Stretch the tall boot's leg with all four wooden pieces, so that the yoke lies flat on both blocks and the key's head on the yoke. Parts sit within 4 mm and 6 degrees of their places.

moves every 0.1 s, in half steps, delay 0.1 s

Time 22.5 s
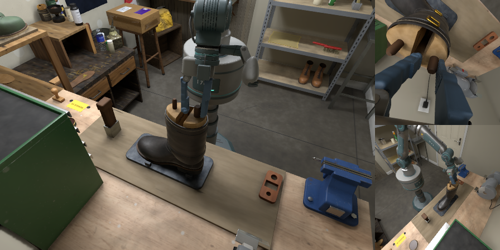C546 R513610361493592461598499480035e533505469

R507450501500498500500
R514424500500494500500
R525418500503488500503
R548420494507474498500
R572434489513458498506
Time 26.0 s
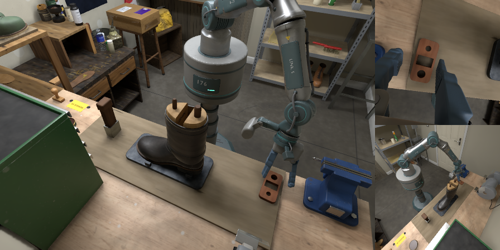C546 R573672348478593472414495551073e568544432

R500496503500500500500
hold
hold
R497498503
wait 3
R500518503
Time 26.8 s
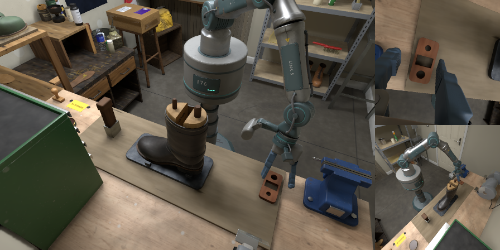C546 R573673348477593472414495551074e568546431

R501540504
R500552506
R499542504
R499524504
hold
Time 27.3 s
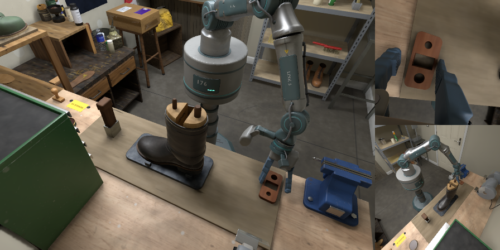C546 R573683348477593472414494551074e569551429

hold
hold
R499496501500500500472
hold
hold
hold
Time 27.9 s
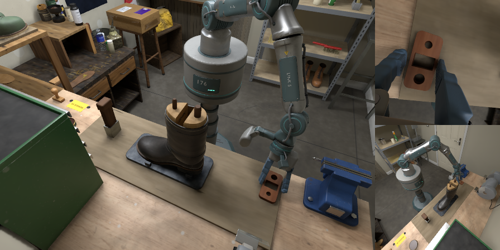C546 R574683348477593472414494551057e570552428

hold
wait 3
R499480504
R499460504
R497432503499504499500
R496414504500510500500
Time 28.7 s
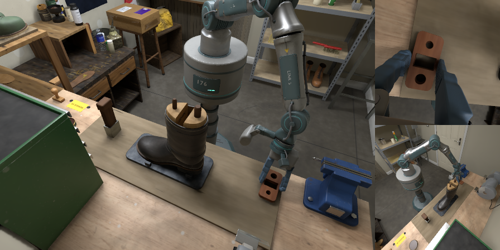C546 R574680348477593472414494551057e569550429

R493398504500520500500
R492392506500528500500
R486390509500534500500
R482390510500538500500
R478392512500540500500
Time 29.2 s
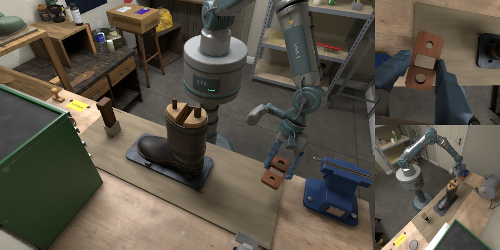C546 R572656349473593476425495566057e567537437

R475392512500540500500
R468396513500540500500
R462396516500540500500
R455400518500540500500
R451402522501540501500
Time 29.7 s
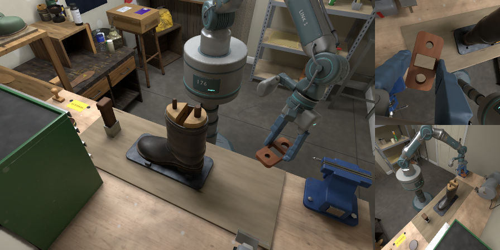C546 R565630352467593486452496587057e563527443

R444406523501540501500
R440410525500540500500
R430418527500540500500
R424422529500540500500
R418432532500540500500
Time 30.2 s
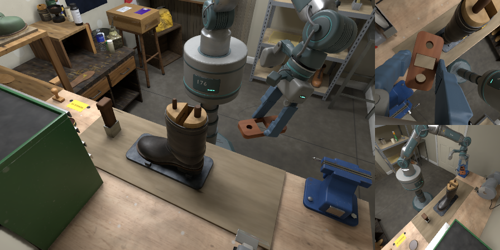C546 R551607357464593499485495599057e556520448

R414438534500538500500
R410444535501538501500
R409448537501540501500
R407456535501540501500
R406462537500538500500
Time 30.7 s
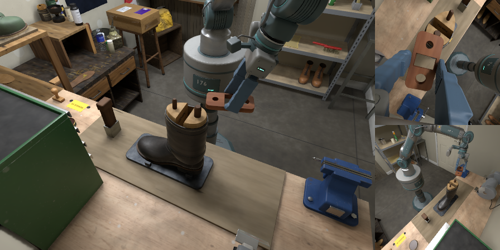C546 R530593365466594511519495598057e546516452

R406476537500532500500
R411490534499526501500
R433516526500518503500
R455536518501510501500
R478544512501504501500
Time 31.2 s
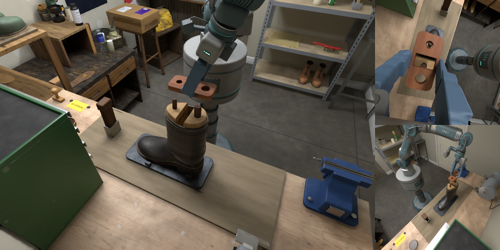C546 R509589373471594519544495590057e536514455

R490536504
R499520504
hold
R500498503499500499500
hold
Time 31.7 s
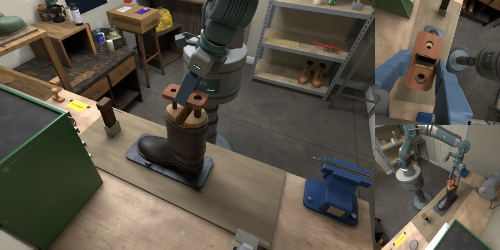C546 R506597374470593521546495589057e535515453

hold
R500510503
R501522501
R501526501501500499500
R500524503
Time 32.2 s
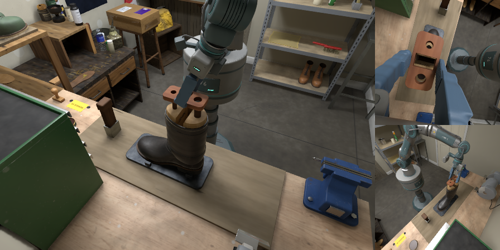C546 R506599374471594520546495589057e535515453

R500530503
R500534503
R500534503
R499530501
R499518504
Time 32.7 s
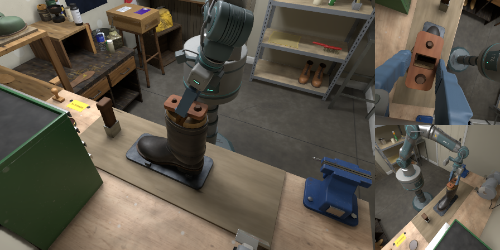C546 R506607374471594521546494589057e534517451

hold
hold
hold
R499498501500500500515
hold
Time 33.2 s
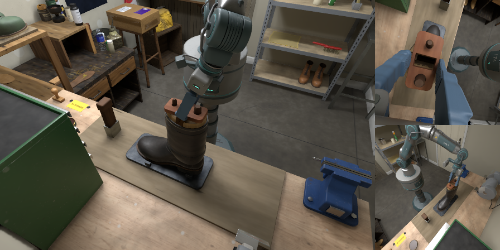C546 R506610374471594521546494589057e534517450

hold
hold
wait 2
R500480506
R500462508
R495452511
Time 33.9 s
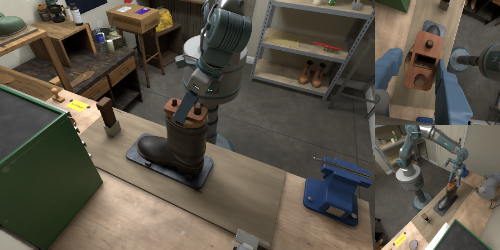C546 R506609374471593521546494589072e534517450

R485458516
R461472526
R436488538
R416504549499500501500
R406512554497502500500
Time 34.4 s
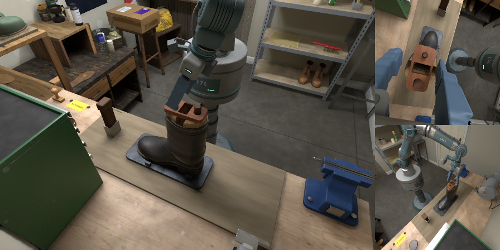C546 R499601379471594521546494589072e532513456

R403518557497502500500
R400522557497502500500
R402526555
R403526554499502501500
R406528554497502503500
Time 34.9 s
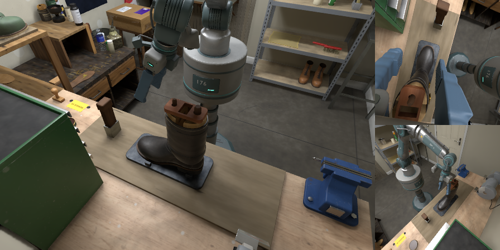C546 R475607392472594519547496588072e523510463

R406530554
R407530555
R406532554499502501500
R407534552497502500500
R407536552
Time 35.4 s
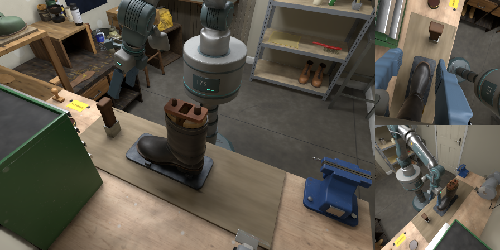C546 R451615406471594518548498588072e513510467

R410538552497500503500
R415542551497500503500
R427546544
R443546533
R468544519
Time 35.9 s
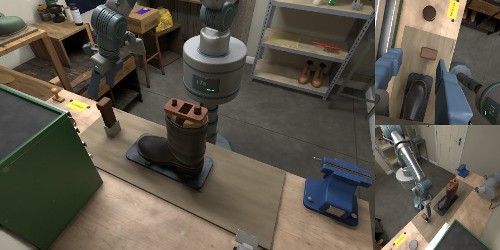C546 R429626418472595516548500588072e500514469

R490534507
R503518503
hold
R503498503
hold
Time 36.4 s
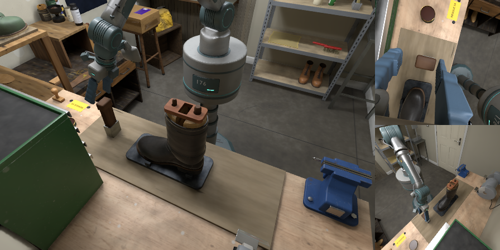C546 R424633421471594516548500588072e496517467

hold
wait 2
R506496500
hold
R506496500
hold
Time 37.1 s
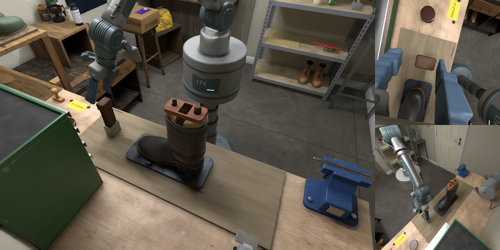C546 R425633420471594516548500588072e496517467

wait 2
R501512501
R501528501
R503542503500498500500
R504544501
R504540501
